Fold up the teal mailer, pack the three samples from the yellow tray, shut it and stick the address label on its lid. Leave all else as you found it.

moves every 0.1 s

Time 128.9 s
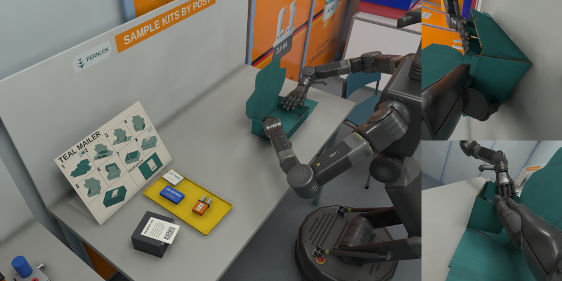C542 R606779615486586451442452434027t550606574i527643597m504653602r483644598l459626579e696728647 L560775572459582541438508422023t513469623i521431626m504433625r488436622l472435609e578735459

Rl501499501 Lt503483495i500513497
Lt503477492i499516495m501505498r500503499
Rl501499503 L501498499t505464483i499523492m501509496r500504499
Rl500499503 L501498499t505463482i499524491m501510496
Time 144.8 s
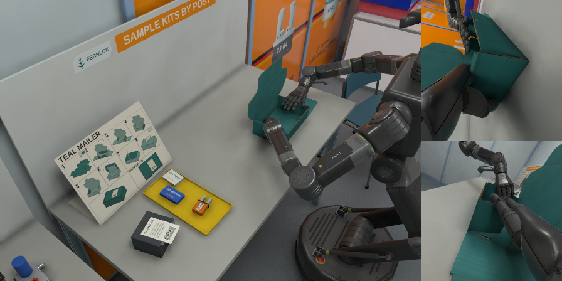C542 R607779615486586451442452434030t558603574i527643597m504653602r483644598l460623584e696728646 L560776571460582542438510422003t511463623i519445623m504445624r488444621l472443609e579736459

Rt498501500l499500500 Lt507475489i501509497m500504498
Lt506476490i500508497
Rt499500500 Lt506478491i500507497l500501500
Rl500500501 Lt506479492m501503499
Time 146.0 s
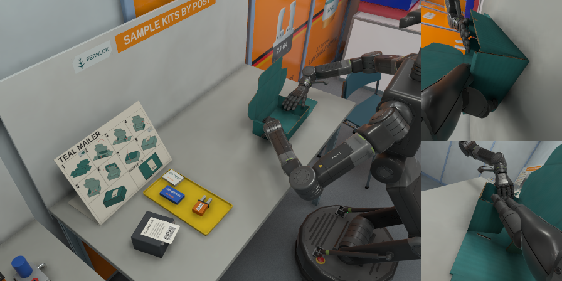C542 R607779615486586451442452433029t556604574i527643597m504653602r483644598l460623585e696728646 L560776571460581542438511422005t511464623i520445623m504444624r487444621l472443609e579736459

Rt502499500 L497521497t505487497i500502500
Rl501499501 Lt505488497i500501500
Rt501500500 L497521497t505489497i500501500
Rt499500500 L497523497t504490497m500500499
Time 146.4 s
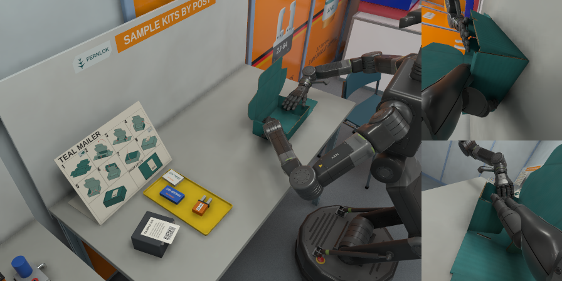C542 R607779615486586451442452433030t557603574i527643597m504653602r483644598l461622586e696728646 L560777571461582542438510422006t512465624i521444624m504444624r488444621l472443609e579736459

L497524497i500501500
hold
Rt495502500 Lt504490497
Rl499500500 Li500500499
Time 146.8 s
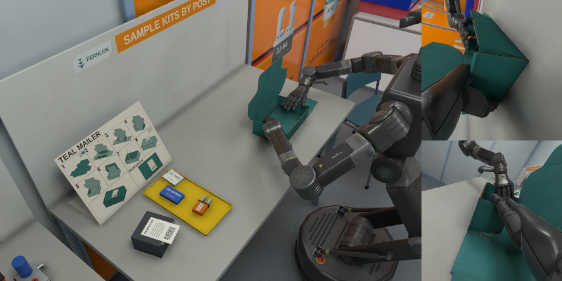C542 R607779615486586451442452433029t556604574i527643597m504653602r483644598l461622586e696728646 L560777571461582542438511422006t512465624i521444624m504444624r488444621l472443609e579736459

Rt498501500
Rt502499500 Lt504491498m500500501
hold
Rl500501500
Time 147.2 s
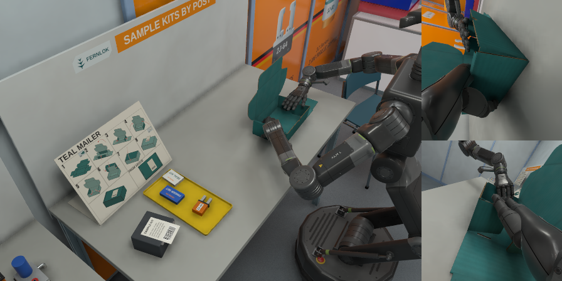C542 R607779615486586451442452433029t555604574i527643597m504653602r483644598l460622586e696728646 L560777571461582542439511422007t512465624i521444623m504443625r488444621l472443609e579736459

hold
Rt500500501
Rt500500501l500499501
Rl500498502
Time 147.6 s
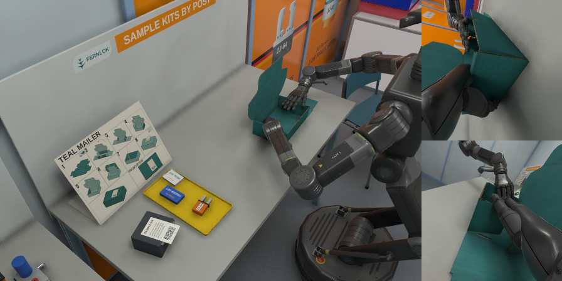C542 R607779615486586451443452433029t556604574i527643597m504653602r483644598l460623585e696728646 L560777571461582542439511422007t512465624i521444623m504443625r488444621l472443609e579736459

R498503500501500500500t500500501 Lt504492498i500500501r500501500
R497504501502500502500l500501499
R497504501 L497524497t504493498
Rt498500500 L498525498
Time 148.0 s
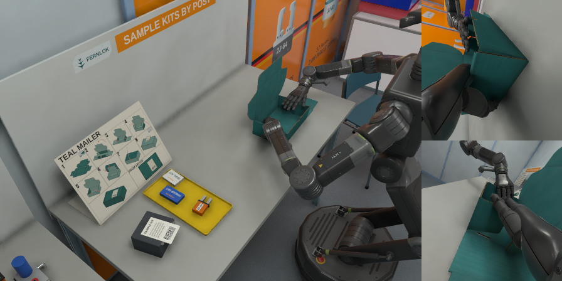C542 R607780616484586452444452433029t557604574i527643597m504653602r483644598l460623585e696728646 L560777571461582542439511422007t512466624i521444624m504443625r488444622l472443609e579737459

Rt500500501l500499501 Li500499500
hold
Rt500500501
Rl500500499
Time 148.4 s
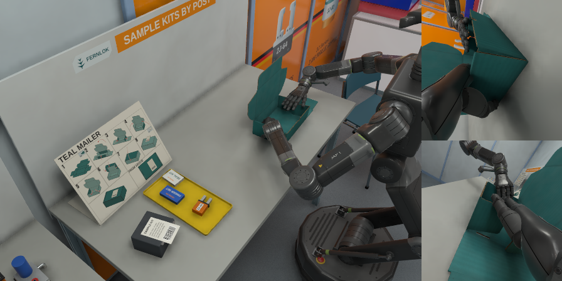C542 R606780616484586452444452433029t556604574i527643597m504653602r483644598l460623586e696728646 L561777571461582542438511422008t512466624i521443624m504443625r488444622l472443609e579737459

Rt500500501l500501498
Rt501499501l500500499
Rt500499501
Rt498500501
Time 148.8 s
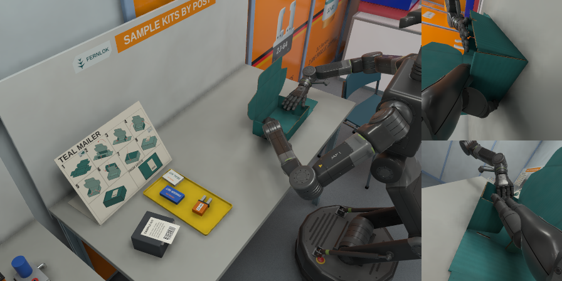C542 R607780616484586452444452433029t556604574i527643597m504653602r483644598l460623584e696728646 L561778571462582542438511422008t512466624i521443624m504443625r488444622l472443609e579737459

Rt500499501
hold
hold
R499482502502500500500t500499501 L498517499t504489497i500502499m500501499r500501499
R500463506505500499500t502499501 L499511500t505476491i500509497m500504498r500503499l500501500
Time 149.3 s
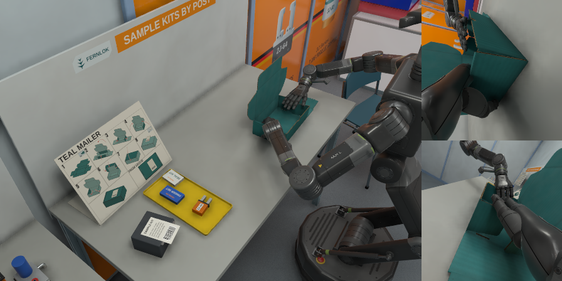C542 R607775616484587454443453432030t555604575i527643597m504653602r483644598l460623584e697727647 L560777571462582541438510422007t512466624i521444624m504444624r488444621l472443609e579737459

R503456519510500498500t501500501l500500501 L499510500t508463482i499516493m500508496r500505498l500502500
R509466531515499497500t501500500e510465514 L499510500502502503500t508459478i499517492m500509496
R512472540518499496500t499501499e510464512 Lt508459477i499517492m501509496l501502499
R513474542518499496500e510469509 Lr501505498l501503499
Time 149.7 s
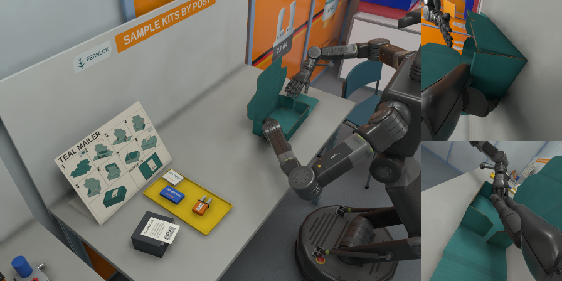C542 R611762629489596473442472424029t556604575i527643597m504653602r483644598l460623585e702714652 L560777571462582542437510423003t513464623i520445624m504445624r487445621l473444609e579737459

R513476542518499496500e508473507 L500510501
R511478539517499497500e507477505 Ll500502500
R507486526511499497500e502483503 Lm500509495
R502494511e500493501
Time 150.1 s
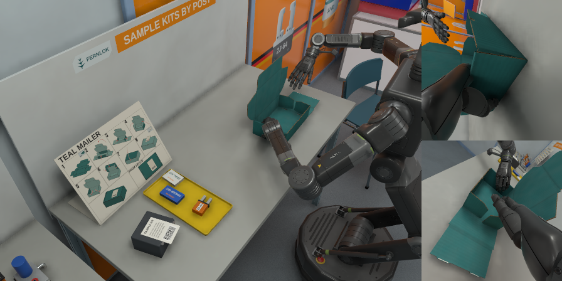C542 R616755643494599491442489419029t555604574i527643597m504653602r483644598l460623585e705704654 L560777571462582542437510423003t513464623i520446624m505445624r488445621l472444610e579736459

hold
R499500499500500500500
hold
hold
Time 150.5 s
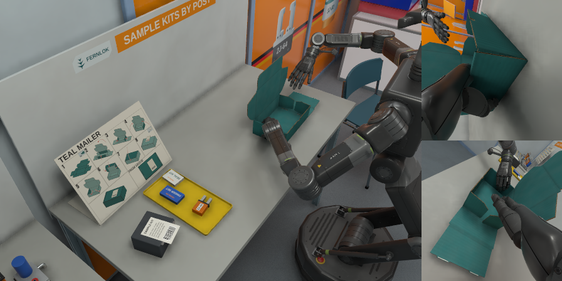C542 R616754642494599491442490419029t555604574i527643597m504653602r483644598l460623585e705704654 L560777571462582542437510423003t513464623i520446624m505445624r488445621l472444610e578737459

Rt503498501i499499502m500499501
Rt519481512i496491510m499482514r500492508l500499501
Rt522452530i492478520m499429521r502453523l502482513
Rt501424545i491468523m501398489r505410505l511439515
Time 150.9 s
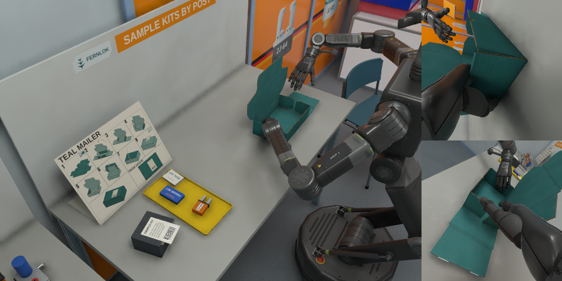C542 R616755642494599491442490419028t576577592i521630611m503609625r484617616l461613594e705704654 L560777571462582542437510423003t513464623i520446624m505445624r488445621l472444610e578737459

Rt457408541i492471517m503414461r507409466l517420486
Rt441427523i496482509m503458455r506442449l514438463
Rt457457506l511474463
Rt482480497m500498493r501498488
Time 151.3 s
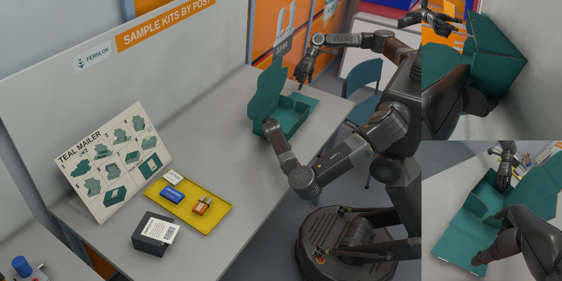C542 R616755642494599491442490419066t522493625i515605624m506543579r490540570l478539565e705704654 L560777571462582542437510423003t513464623i520446624m505445624r488445621l472444610e578737459

Rt491492498m500500495r500500494l502500494
R492501493502496501500t494505500i500495501l501501495
R480502480505490504500t495512501i500490502
R469503470507485506500t498513501i500485501
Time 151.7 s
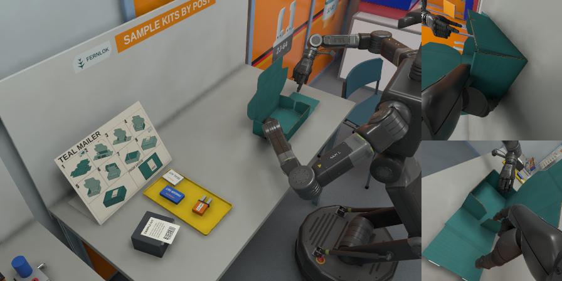C542 R611755638492600495450491414058t516498625i515598625m506544575r490540566l479539560e701705654 L560777571462582542437510423003t513464623i520446624m505445624r488445621l472444610e578737459

R466503466507484507500t500510498i500486495
R468507467507484507500t500510491i500489491e467501491
R472514468508484507500t500512483i500489483e467505489
R480525475507485506500t500510485i500496492e475511489
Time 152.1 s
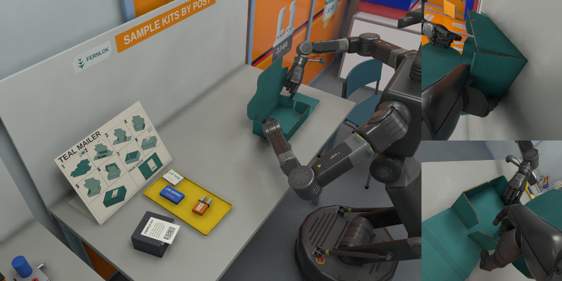C542 R598759625483599503471498404034t516512613i515580613m506544575r490540566l479539559e687706651 L560777571462582542437510423003t513464623i520445624m505445624r488445621l472444610e579737459

R490537484506487505500t499504491i500497492e485516491
R496536486504491504500t499502499i500499500
R497520482t500507500i501492498m500500498r500501498l500500498
R493505477t500501500i500498500m500500499r500501500l501500500
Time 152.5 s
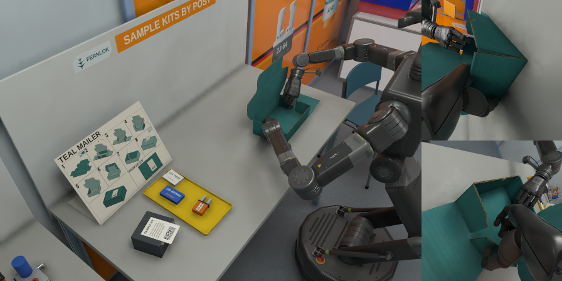C542 R595770619479598506481502402027t515518609i516576610m506544574r490540565l479539559e682712648 L560777571462582542437510423003t513464623i520446624m505445624r488445621l472444610e579736459

R488500474t501506498i501494498m500500498r500500499l500500499
R481500474500500500500t501510497i501491496m500500497r500500497l500500497
R476500478t501511497i502490496r500500497l501500497
R472499485t500494499i499506499m500500502r500500502l500500502e472498485
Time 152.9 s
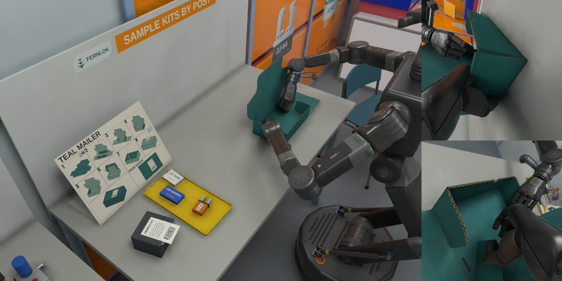C542 R587770609479598506481502402013t516527606i518567606m506544571r490540562l479539556e674713644 L560777571462582543437510423003t513464623i520445624m505445624r488445621l472444610e579736459

R470499491t499488500r500500502l500499502
R472500496t499486501r500500502l500500503
R475500501t499491500r500500501
R489500503
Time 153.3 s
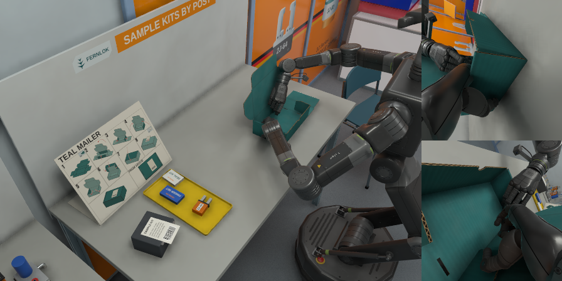C542 R576770608479598506481502402033t517513608i516578607m506544574r490540565l479539559e664713638 L560777571462582543437511423003t513464623i520445624m505445624r488445621l472444609e579737459

R509500501
R527496503t499499498
R535489508t499500498
R534479515t500502498e532486523
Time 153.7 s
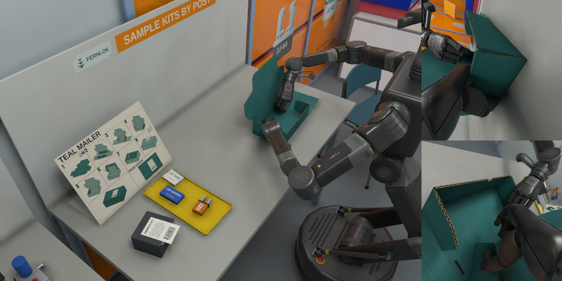C542 R587768610478597506481502402033t515513608i516578607m506544574r490540566l479539560e671712643 L560777571462582542437511423003t513464623i520445624m505445624r488445621l472444609e579737459

R529468520t500503499
R527469528498502498500
R528481537496507496500
R531495544494512495500
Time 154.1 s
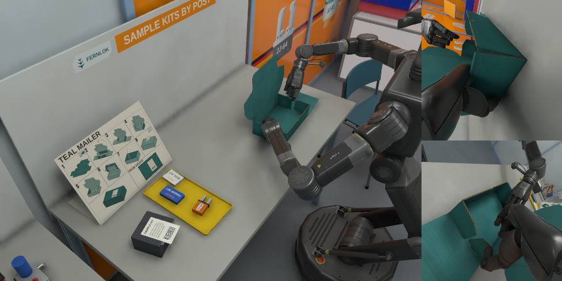C542 R599758621481598504475500403030t516516607i516578607m506544574r490540566l479539560e685706650 L560777571462582543437511423003t513464623i520445624m505445624r488445621l472444609e579737459

R532499544494513495500e537498512
R531505543494513494500e535498509
R529512542494513494500e532502506
R526525539494513494500e526509503
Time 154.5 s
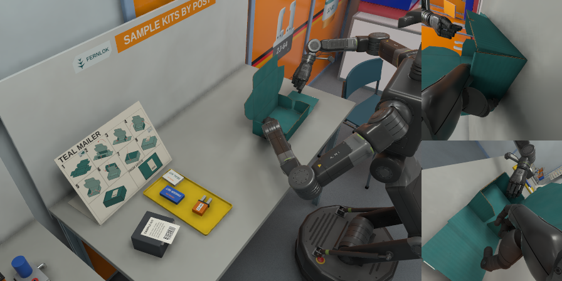C542 R613761638488599498457493410030t516516607i516578607m506544574r490540566l479539560e699707653 L560777571462582542437510423003t513464623i520445624m505445624r488445621l472444609e579736459

R521534533494513495500e519511501
R516538527495512495500
R512535521496511496500
R508524514497507497500
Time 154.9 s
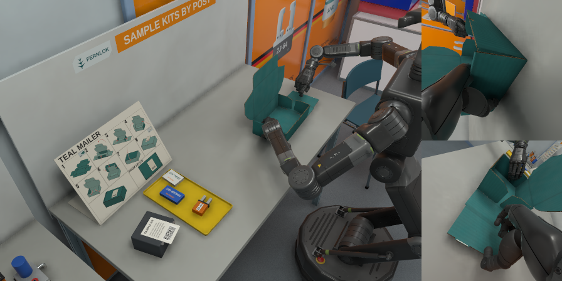C542 R620776647493599492443490419030t516516607i516578607m506544574r490540566l479539560e705712653 L560777571462582542437510423003t513464623i520445624m505445624r488445621l472444609e579736459

R503511506
hold
hold
hold
hold
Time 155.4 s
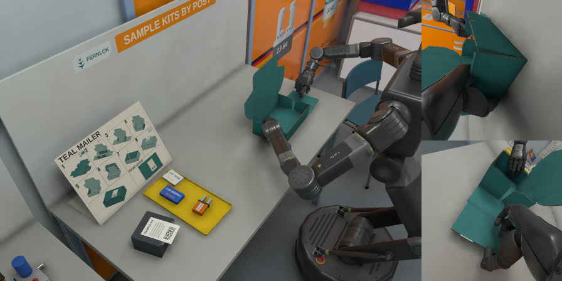C542 R621777648494599492442490419030t516516607i516578607m506544574r490540566l479539560e706713653 L560777571462582542437510423003t513464623i520445624m505445624r488445621l472444609e579736459

hold
R498500501
hold
R498500500
hold
R499500500
hold
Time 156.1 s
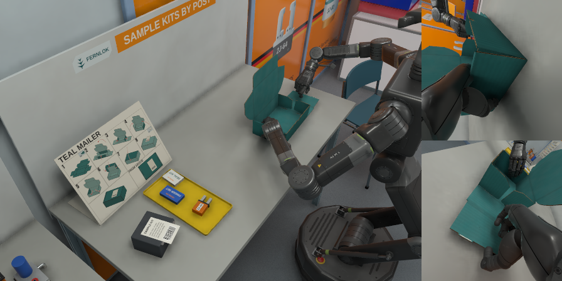C542 R620777648494599492442490419030t516516607i516578607m506544574r490540566l479539560e705713653 L560777571462582542437510423003t513464623i520445624m505445624r488445621l472444609e579736459

R498503500
R496512500
R495518500
R497518500
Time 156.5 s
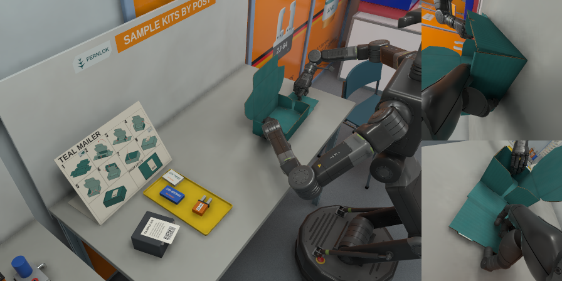C542 R619782648494599491442489419030t516516607i516578607m506544574r490540566l479539560e703715652 L560777571462582542437510423003t513464623i520445624m505445624r488445621l472444609e579736459

R498512499
R497507495
R495507491
R492507487t500501500i500500501
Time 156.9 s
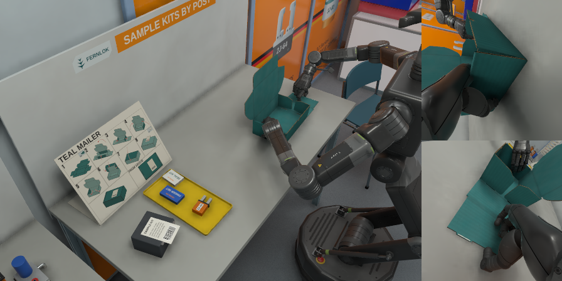C542 R618783648494600493441491420032t516514607i516578607m506544574r490540566l479539560e703716652 L560777571461582542437510423003t513464623i520446624m505445624r488445621l472444609e578736459

R491505485
R492502485
R492497486t499506499e496497500
R492490486t499508498
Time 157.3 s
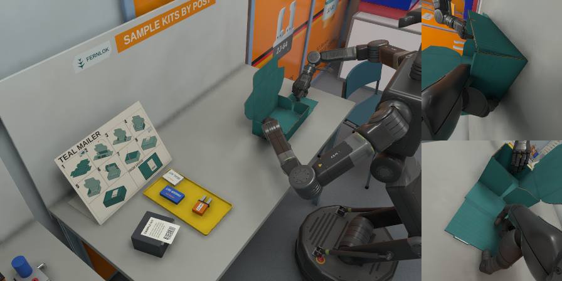C542 R617782646495600493441491420036t517510610i516578608m506544574r490540566l479539560e702715652 L560777571461582542437510423003t513464624i520446624m505446624r488445621l472444609e579736459

R492486487t499509497
R492486486t498511495
R491487485t497513494
R490485484t497514493
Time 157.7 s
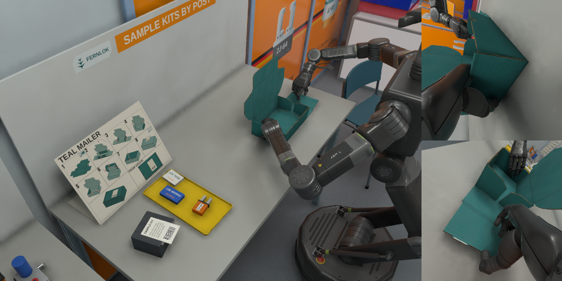C542 R616777645494600493441491420036t518509610i516578608m506544574r490540566l479539560e702713652 L559777570461582542437509423004t512465624i519447623m505446624r488445621l472444609e579736458

R489483483t496515492
R489482482t496515491 Ll501502499
R488483481t496514491
R487484479t496512492
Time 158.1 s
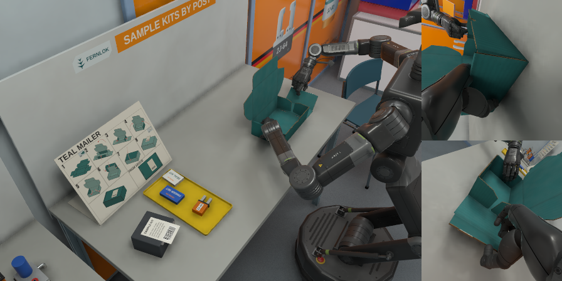C542 R614768641494600493441491420024t517522604i516578608m506544574r490540566l479539560e702710653 L559777570461582542437510423004t512465624i519447623m505446623r488446621l473444609e579736458

R486486478
R485485478t497500498
R484480478t499495501e487490500 Li500516492r500505498
R484478475t501491504
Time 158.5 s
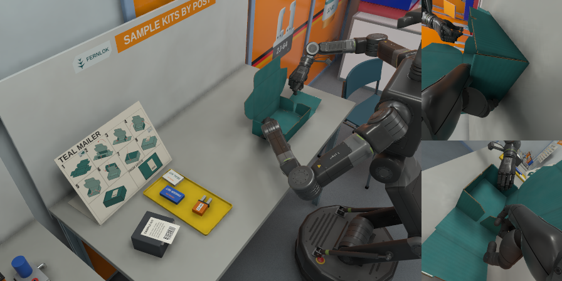C542 R607761632494599492442490419021t514525603i516578608m506544574r490540566l479539560e698708653 L560777571461582543437510423003t512465624i523447623m505446624r488445621l473443609e579736459

R482481471t502490505
R481485469
R479488470 Li494513493
R480493470
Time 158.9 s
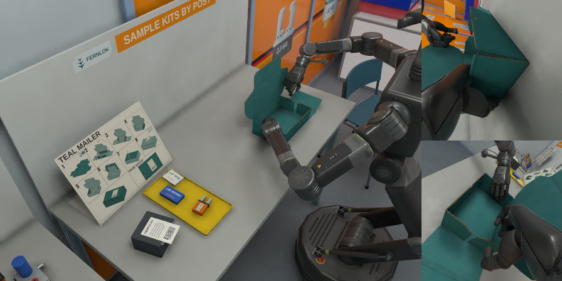C542 R599755620494599492442490419030t516516607i516578608m506544574r490540566l479539560e691706652 L560777571461581543437510423003t513465624i525447623m505446624r487445622l473443609e579737459

R488496482
R506498510e508495503 Li496515492l500503499
R522499535
R529502545
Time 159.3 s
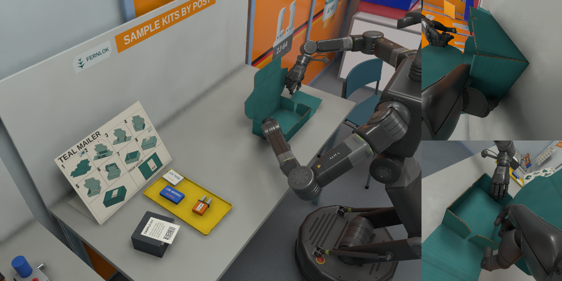C542 R602755625494599492442490419030t516516607i516578608m506544574r490540566l479539560e692704652 L560777571461582543437510423003t512465624i522447623m505446624r487445622l472443609e578737459

R528501542 L502510501
R524495537
R518490529
R509493515
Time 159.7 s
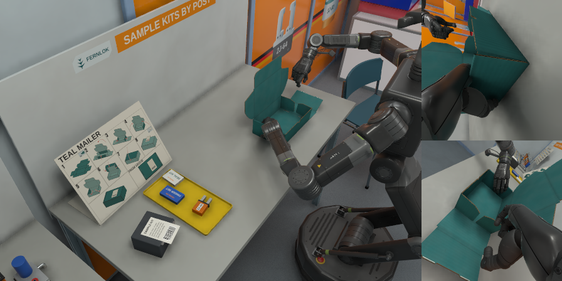C542 R612753639493599492442489419030t516516607i516578608m506544574r490540566l479539560e702704654 L560777571462582543436510423003t512465624i522447623m505446624r487444622l472443609e578737459

hold
hold
R510510517e507500501
R520523532e513504501
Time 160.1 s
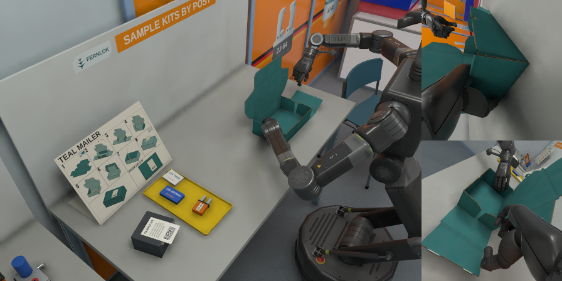C542 R615755643494599492442490419030t516516607i516578608m506544574r490540566l479539560e703704654 L560777571462582543436510424003t512464624i522447623m505445624r487444622l472443609e578737459

R518539529
R509549514
R502549504
R500539501
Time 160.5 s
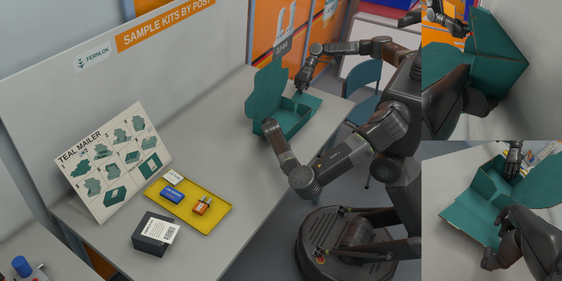C542 R619773648494599491442489419030t516516607i516578608m506544574r490540566l479539560e705711653 L560777571462582543436510423003t512465624i522447623m505446624r487444622l472443609e579736459

R499522500
R499508500
hold
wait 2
R511509494500503500500e514498502
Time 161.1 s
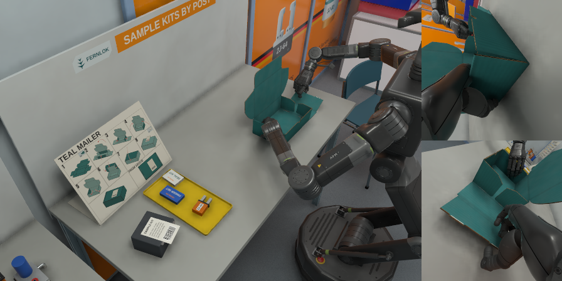C542 R619777648494599492442490419030t516516607i516578608m506544574r490540566l479539560e704714652 L560777571462582543436510423003t512465624i522447623m505446624r487444622l472443609e579736459

R520517489500507500500
R518520490
R506515496
R498510496
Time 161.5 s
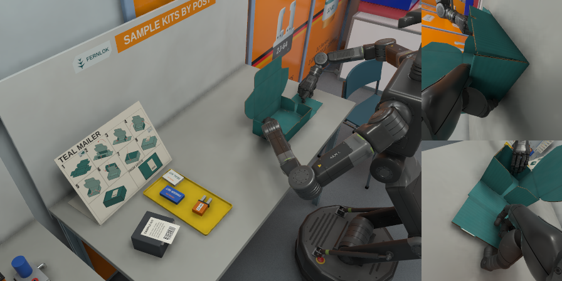C542 R624783645493599492437489423029t516516607i516578608m506544574r490540566l479539560e711714653 L560777571462582543436510423003t512465624i522447623m505445624r487444622l472443609e579737459

R495507493
R492507489
R490506487i500501500
R491502487
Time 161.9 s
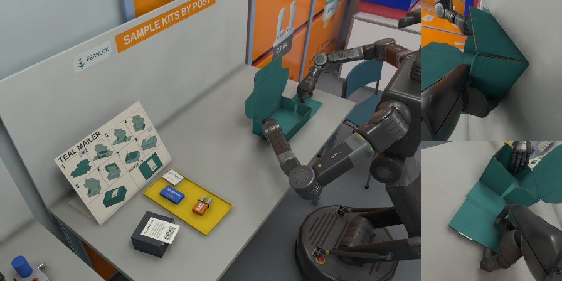C542 R623783644493600494436491424032t516514608i516578608m506544574r490540566l479539560e710714652 L560777571461582543436510423003t512465624i522447623m505446624r487444622l472443609e578737459

R492498488
R493492488t500505499
R492486488t500506498
R492485488t499508497
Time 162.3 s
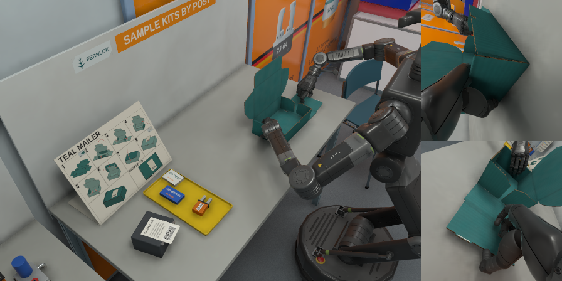C542 R622780642493600493436490423035t517511609i516578608m506544574r490540566l479539560e710713653 L560777571461582543437510423003t512465624i522447623m505446624r487445622l472443609e579736459

R491488488t499509497
R491489487t498509497
R490487486t498509497
R489486485t498509497e494493501
